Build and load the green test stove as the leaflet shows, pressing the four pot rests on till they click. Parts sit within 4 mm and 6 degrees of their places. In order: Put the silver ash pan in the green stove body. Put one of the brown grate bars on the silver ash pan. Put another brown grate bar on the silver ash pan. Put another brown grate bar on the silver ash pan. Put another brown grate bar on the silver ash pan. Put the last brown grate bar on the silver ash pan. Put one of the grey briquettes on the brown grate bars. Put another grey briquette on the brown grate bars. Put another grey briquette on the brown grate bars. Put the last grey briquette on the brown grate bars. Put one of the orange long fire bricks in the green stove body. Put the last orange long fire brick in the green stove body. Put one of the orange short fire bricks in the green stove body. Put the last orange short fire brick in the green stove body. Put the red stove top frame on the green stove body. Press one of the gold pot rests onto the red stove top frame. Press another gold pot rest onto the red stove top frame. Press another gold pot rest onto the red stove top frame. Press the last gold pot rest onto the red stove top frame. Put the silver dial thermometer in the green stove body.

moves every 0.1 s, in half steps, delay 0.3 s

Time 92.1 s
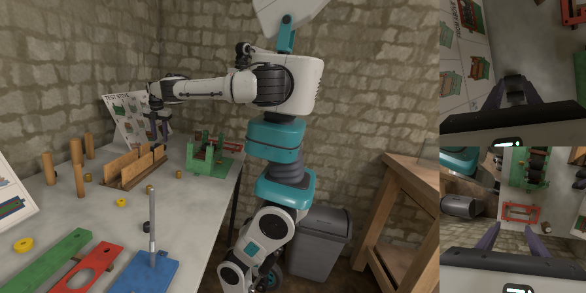C521 R528543539500600500403500523068e591484578 L434596511505598520597499477048e466521431

hold
hold
L500522500
L502544498
L502548498
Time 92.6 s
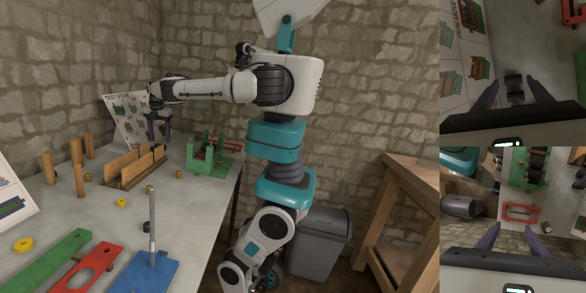C521 R528543539500600500403500523068e591484578 L434596511505598520597500477079e466521431

L500540500
L500524500
L500508500
hold
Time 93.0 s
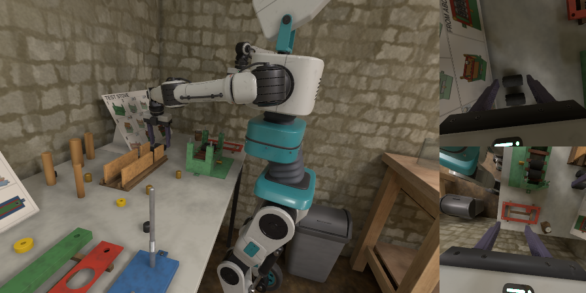C521 R528543539500600500403500523068e591484578 L434603511505598520597500477079e467525432

L500500500500500500475
hold
hold
hold
hold
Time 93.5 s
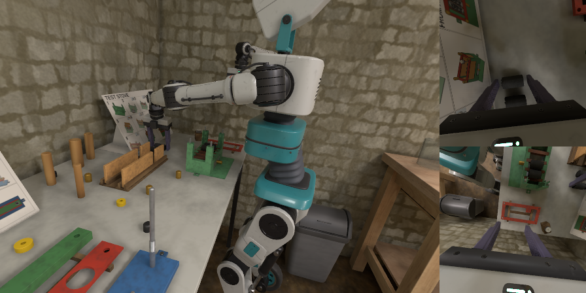C521 R528543539500600500403500523068e591484578 L434606510505598520597500477079e468527433

hold
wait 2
L500476500
L504452499
R500500500 L521446489498500500500
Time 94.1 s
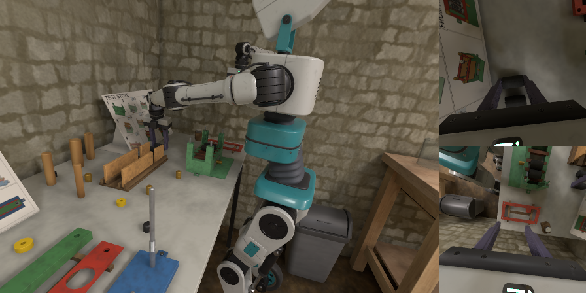C521 R528543539500600500403500523068e591484578 L434606511505598520597500477057e468527433

L543454474496500499500
L565462461494500499500
L584468452492500501500
L593470446490500501500
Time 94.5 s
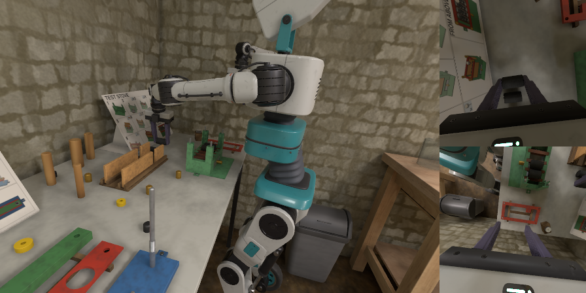C521 R528543539500600500403500523068e591484578 L438597509504598520597501477057e465523429

L595472446488500500500
L593472446488500500500
L593470446490500499500
L593470446490500499500
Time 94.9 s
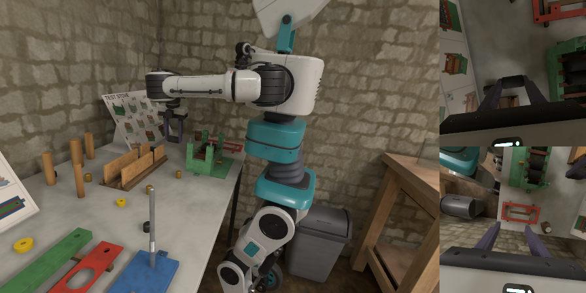C521 R528543539500600500403500523068e591484578 L456589498502599514597501477057e459518415

L594472448490500499500
L592472449490500501500
L584476452490500501500
L566494464492500499500
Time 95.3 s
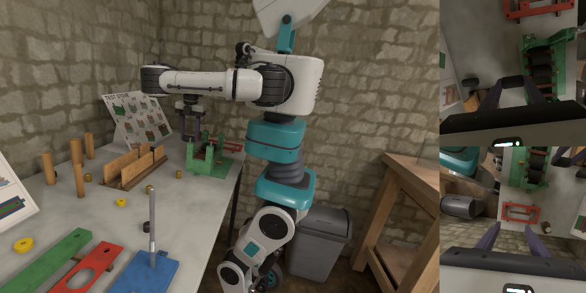C521 R528543539500600500403500523068e591484578 L476583487501600507597501477057e458514409

L543512478494500499500
L523530489
L508538497
L500526500
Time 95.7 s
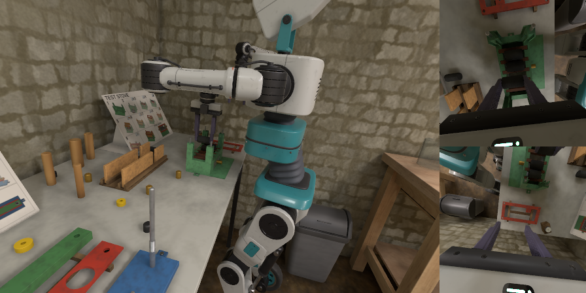C521 R528543539500600500403500523068e591484578 L493580478500600501597501477057e458511410

hold
L500500500
L500500500
L500504500
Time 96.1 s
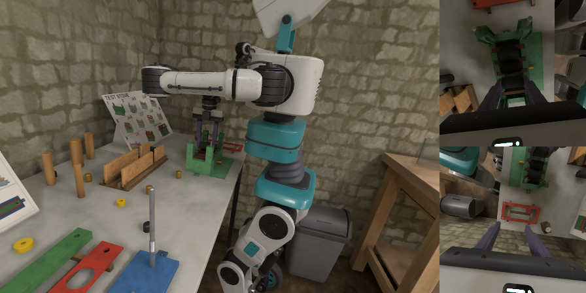C521 R528543539500600500403500523068e591484578 L494586477500600500597500477057e458515411

L500514500
L500526500
L500530500
L500526500
L500514500
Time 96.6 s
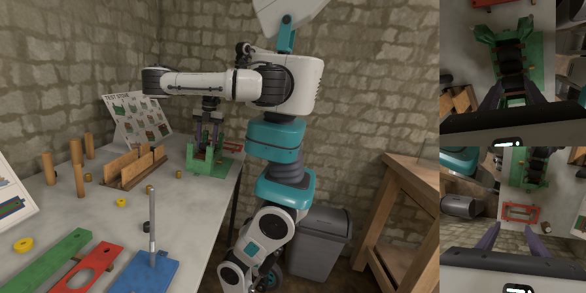C521 R528543539500600500403500523068e591484578 L494588477500600500597500477057e458515411

hold
hold
L500500500500500500511
hold
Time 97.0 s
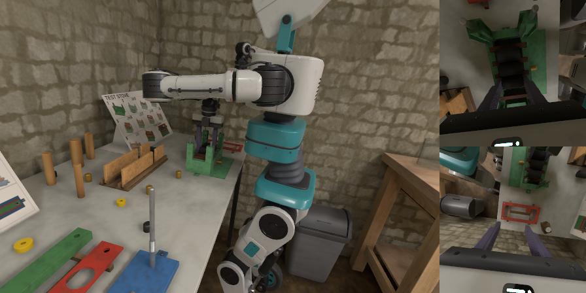C521 R528543539500600500403500523068e591484578 L494593477500600500597500477057e458518411

hold
hold
hold
hold
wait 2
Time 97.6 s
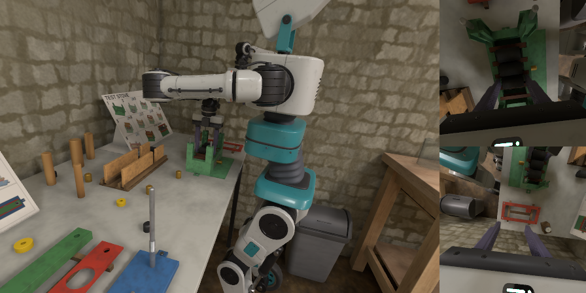C521 R528543539500600500403500523068e591484578 L494593477500600500597500477068e458518411

L500476500
L500452500
L498446500
L490450503
L469466510
L444486516500500500503
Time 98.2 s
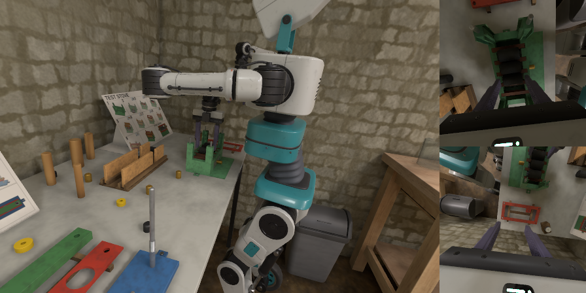C521 R528543539500600500403500523068e591484578 L494586477500600500597500477068e458516411

L422500523
L409508529500500500504
L405512531
L405512531
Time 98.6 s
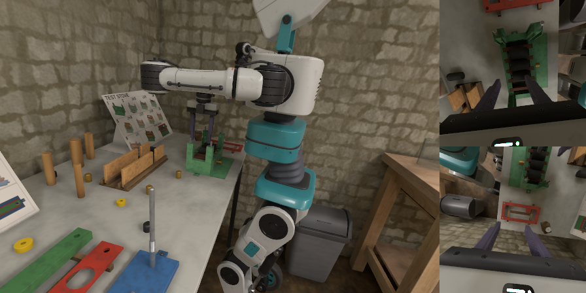C521 R528543539500600500403500523068e591484578 L488580479500600500597500477068e457512410

L405512530
L405514530500500502504
L403514530
L403512532
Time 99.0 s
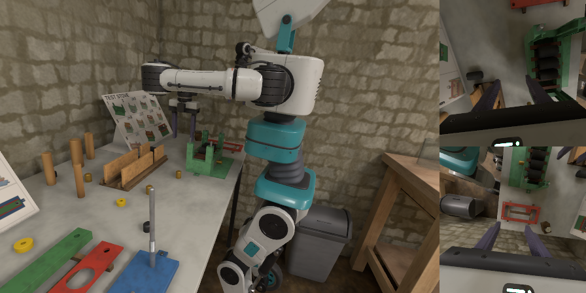C521 R528543539500600500403500523068e591484578 L464582486501600500597499477072e458512411

L407512531
L413516528
L436526521
L462536514
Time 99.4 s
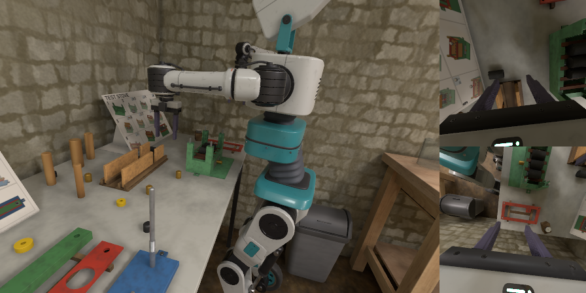C521 R528543539500600500403500523068e591484578 L443585493501600500597499477076e460514418

L481542509
L495540505
L500524502
L500508500
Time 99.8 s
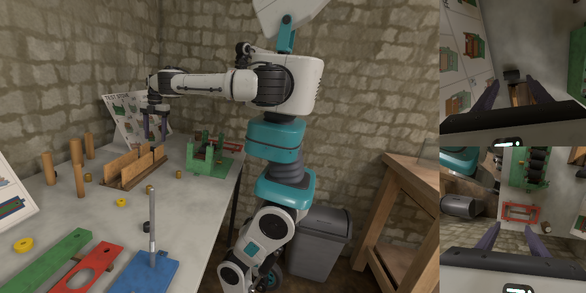C521 R528543539500600500403500523068e591484578 L431591496501600500597499477076e464516429

hold
hold
L500522500
L500544500
L500550500
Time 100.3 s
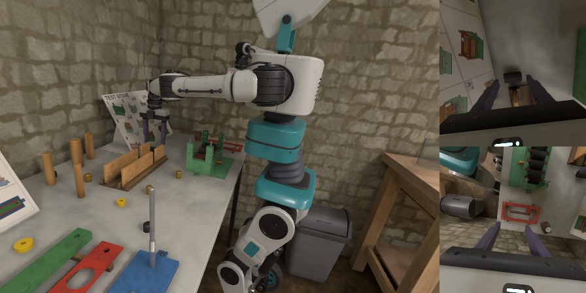C521 R528543539500600500403500523068e591484578 L431596497500600500597500477076e465519430

L500540500
L500522500
hold
L500500500
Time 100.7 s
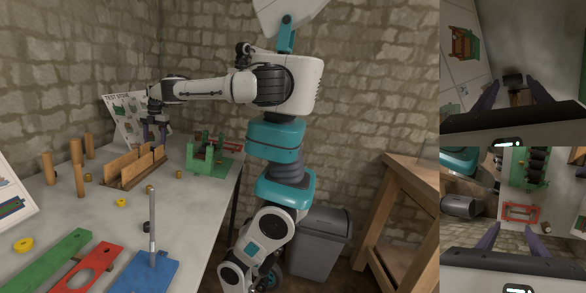C521 R528543539500600500403500523068e591484578 L431603497500600500597500477076e467523432

L500500500500500500477
L500500500
hold
hold
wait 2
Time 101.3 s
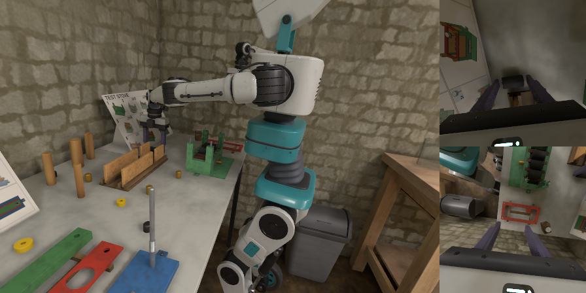C521 R528543539500600500403500523068e591484578 L431606497500600500597500477076e467524432

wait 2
L500476500
L504452499
L521446491
L544454480
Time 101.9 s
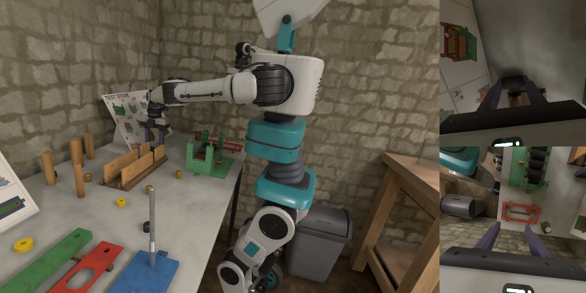C521 R528543539500600500403500523068e591484578 L431606497500600500597500477057e467524432

L566462466
L585468458
L595472454
L599472454
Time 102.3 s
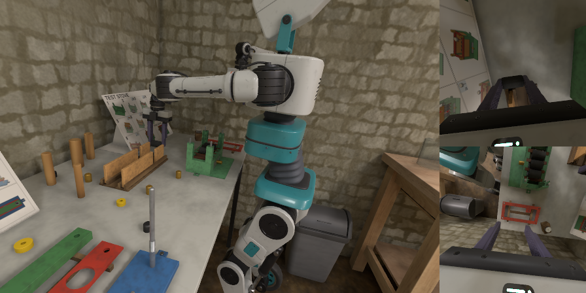C521 R528543539500600500403500523068e591484578 L436596495499600500597501477057e463519425

L599470454e490478455
L597470456
L597470456
L597472456
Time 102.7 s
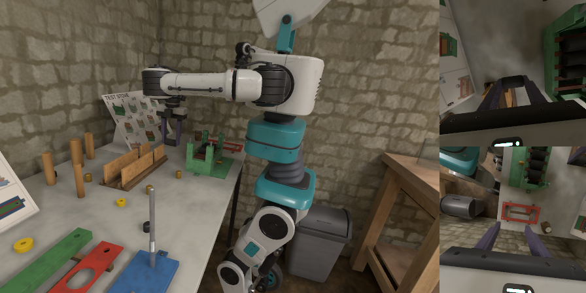C521 R528543539500600500403500523068e591484578 L453590486499600501597501477057e458515410

L593472457
L587478459
L568496468
L544514480
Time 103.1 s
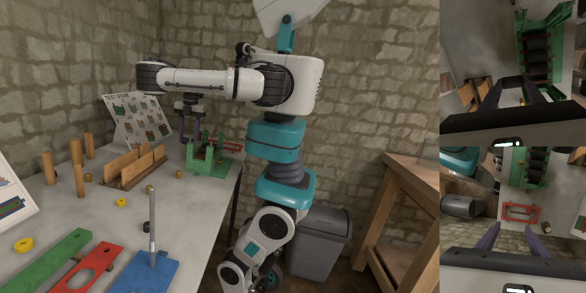C521 R528543539500600500403500523068e591484578 L477582475499600501597501477057e457511403

L521532491
L508538499
L502526500
L500508500
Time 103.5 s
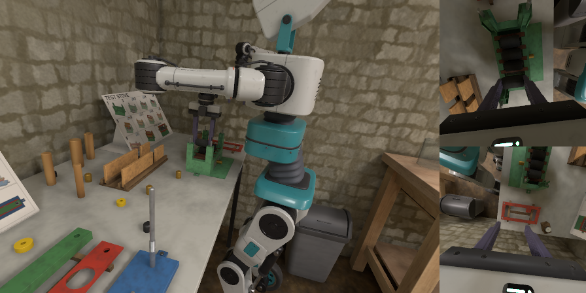C521 R528543539500600500403500523068e591484578 L491581468499600500597501477057e456511402

hold
hold
L498514500
L498528500
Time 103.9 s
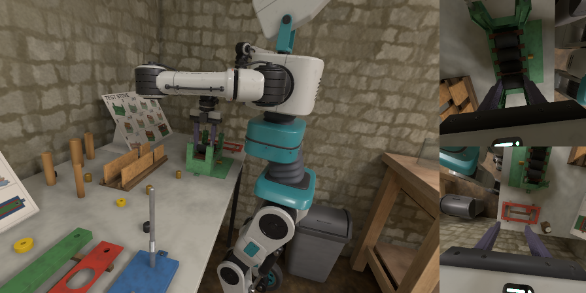C521 R528543539500600500403500523068e591484578 L492586468500600500597500477057e457514402

L500530500
L500524500
L502514500
hold
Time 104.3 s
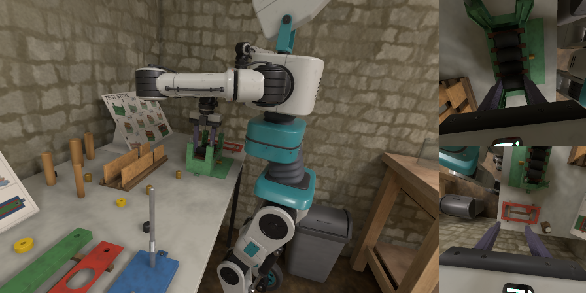C521 R528543539500600500403500523068e591484578 L492590468500600500597500477057e457516402

L500500500
hold
L500500500500500500511
hold
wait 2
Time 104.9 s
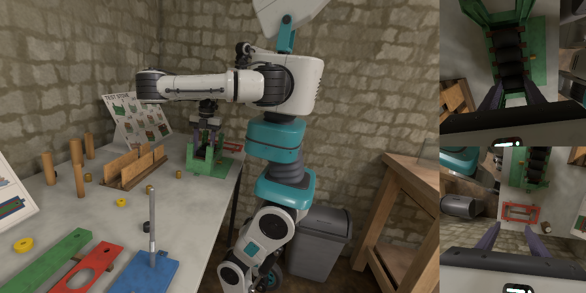C521 R528543539500600500403500523068e591484578 L492593468500600500597500477057e457518402

hold
hold
L500476500
L500450500
L498428500
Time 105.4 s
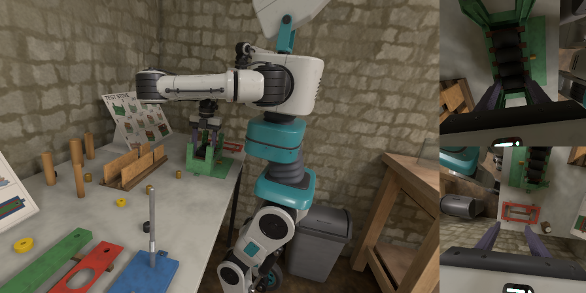C521 R528543539500600500403500523068e591484578 L492593468500600500597500477068e457518402

L496416499500500500497
L484422490
L467438480500500500491
L443456466
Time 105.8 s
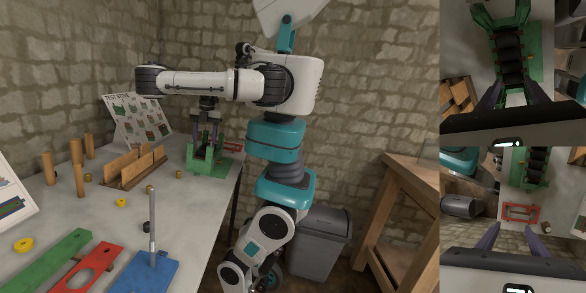C521 R528543539500600500403500523068e591484578 L492583468500600500597500477068e457513402

L423472454498500500492
L414484451e506492424
L412492450500500500494e510496430
L412498450e513498436
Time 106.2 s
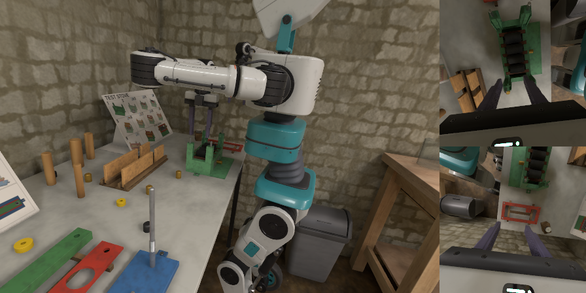C521 R528543539500600500403500523068e591484578 L485569464500600501597500477059e456506394

L412498450500500500493
L412494450
L412496450498500502494
L412502450
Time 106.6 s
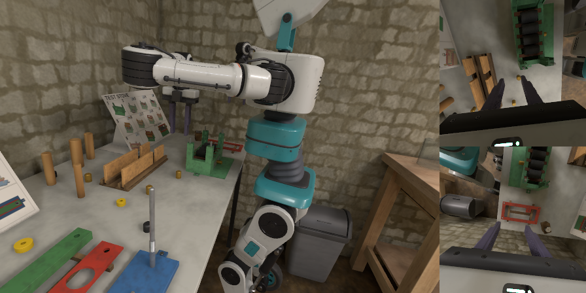C521 R528543539500600500403500523068e591484578 L465566453500600501597500477047e458505378

L416510451498500500497
L429526457
L447544469500500502500
L469560484
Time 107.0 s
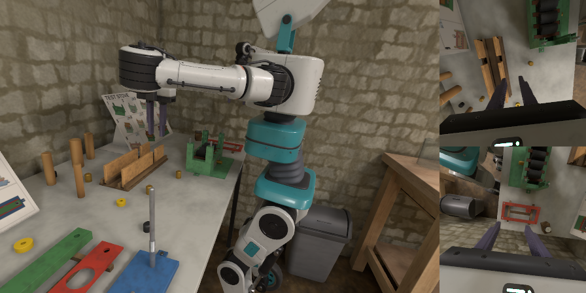C521 R528543539500600500403500523068e591484578 L446566441500600500597500477034e461506368

L489568493
L498560500
L500546502
L500524502
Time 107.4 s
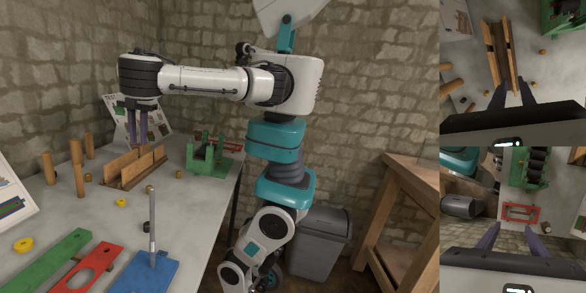C521 R528543539500600500403500523068e591484578 L434575434501600500597500477031e463510365

L502508500
hold
hold
L500522500
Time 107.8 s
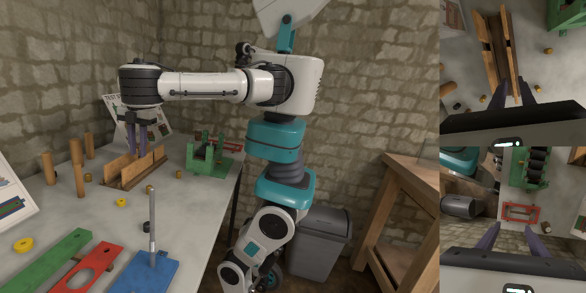C521 R528543539500600500403500523068e591484578 L434585434500600500597500477031e463514365

L502544500
L502550500e500512502
L500542502
L500526500
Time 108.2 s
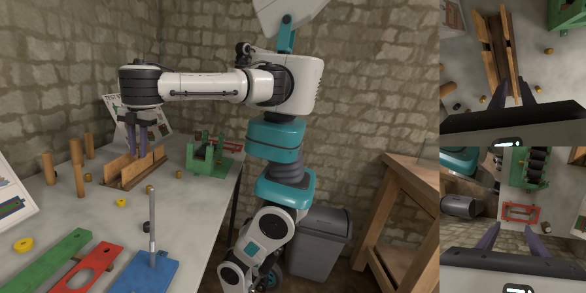C521 R528543539500600500403500523068e591484578 L434585434500600500597500477031e463514365

hold
hold
L500498500500500500469
hold
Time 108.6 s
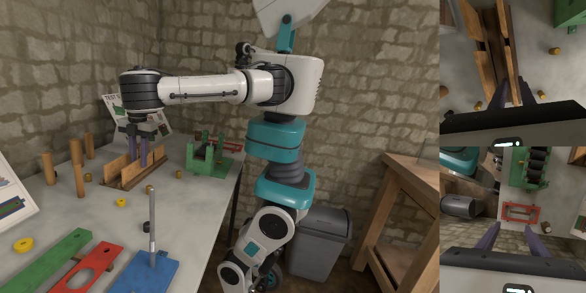C521 R528543539500600500403500523068e591484578 L434596434500600500597500477031e463517366

hold
hold
hold
hold
hold
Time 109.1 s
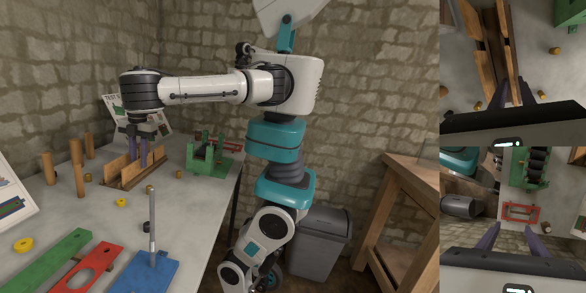C521 R528543539500600500403500523068e591484578 L434596434500600500597500477030e463517366

hold
L500478500
L500452500
L500424502
L503406504
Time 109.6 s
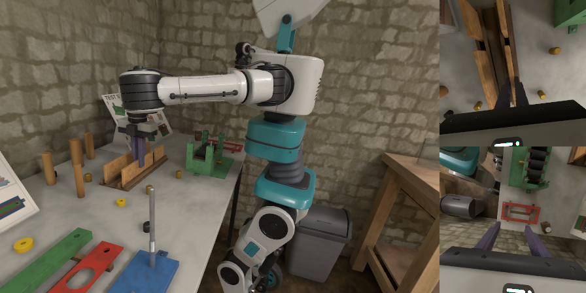C521 R528543539500600500403500523068e591484578 L434595434500600500597500477011e463517366

L509406509
L519414520
L538430539
L556446557e485474540
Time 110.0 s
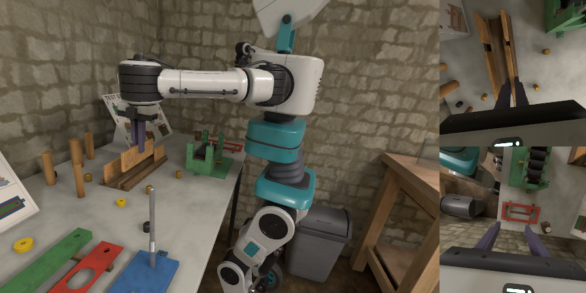C521 R527543539500600500403500523068e591484578 L434578435500600500597500477011e463512365

L566462565e485474549
L568474567
L570480569
L571482571
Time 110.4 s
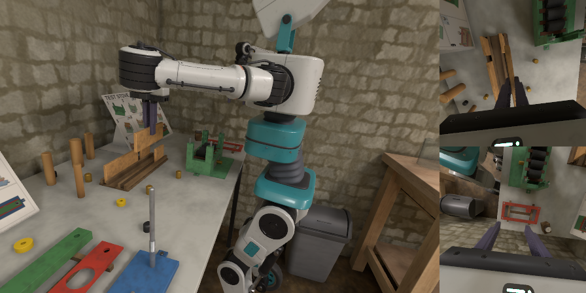C521 R527543539500600500403500523068e591484578 L444564444500600500597500477011e461506370

L573484571
L573484571
L571484571
L570484569
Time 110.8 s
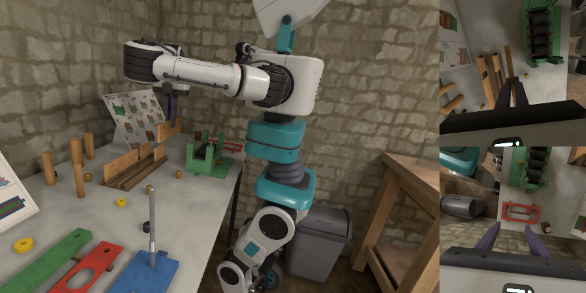C521 R527543539500600500403500523068e591484578 L460560460500600500597500477011e457502383

L568486567
L561490562
L545506544
L528522526
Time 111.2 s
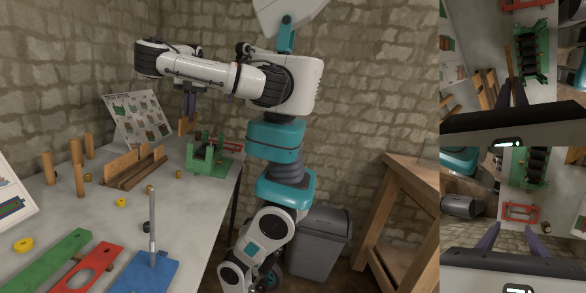C521 R527543539500600500403500523068e591484578 L476557475500600500597500477011e457500401

L512534510
L502534502
L500522500
L500506500
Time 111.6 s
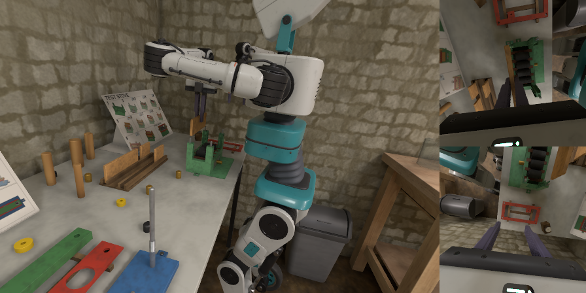C521 R528543539500600500403500523068e591484578 L484560484500600500597500477011e459499413

hold
hold
L500500500
L500504500500502498500
L500510500
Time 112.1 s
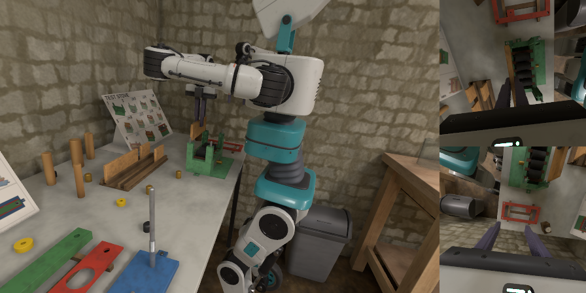C521 R528543539500600500403500523068e591484578 L484564484500600500597500477011e458502413

L500516500500500500500
L502532500
L500546500
L500556500
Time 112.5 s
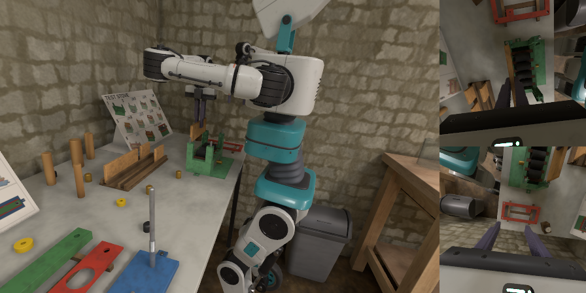C521 R528543539500600500403500523068e591485578 L484566484501600500597499476011e458503413

L500562498
L500548500
L500528500
L502510500
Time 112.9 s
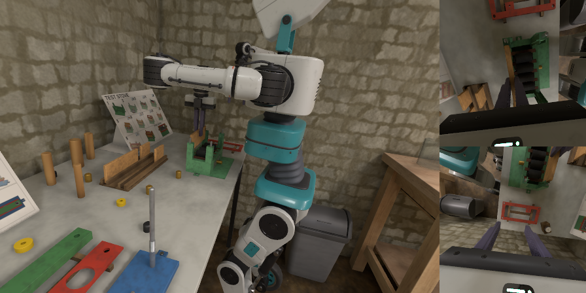C521 R527543539500600500403500523068e591485578 L484577484501600500597499476011e458508413

hold
L500498500
hold
L500500500500500500511
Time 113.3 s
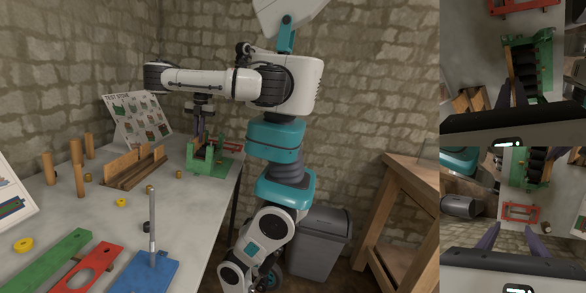C521 R528543539500600500403500523068e591484578 L484583484501600500597500476011e458512413

hold
hold
hold
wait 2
L500476500
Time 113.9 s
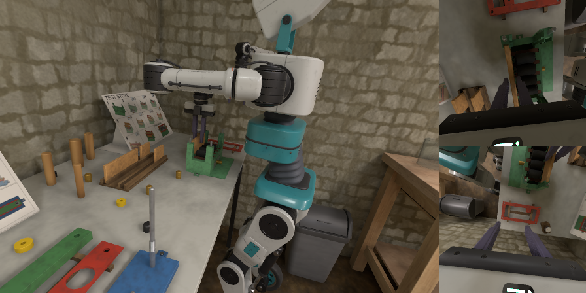C521 R528543539500600500403500523068e591484578 L484583484501600500597500476022e458512413

L500452500
L498440498
L493444495e499462492
L475464483e497472480
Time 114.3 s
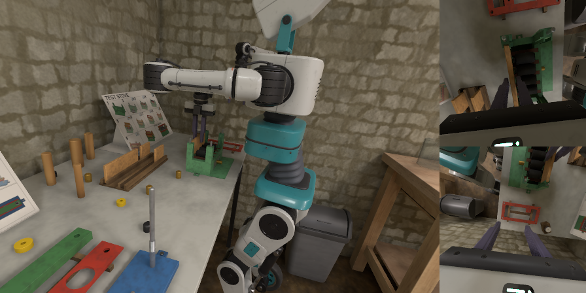C521 R527543539500600500403500523068e591485578 L484581484501600500597500476022e458511413

L455484470e492494459
L433502457e492504445
L420512447500500500503
L417516443
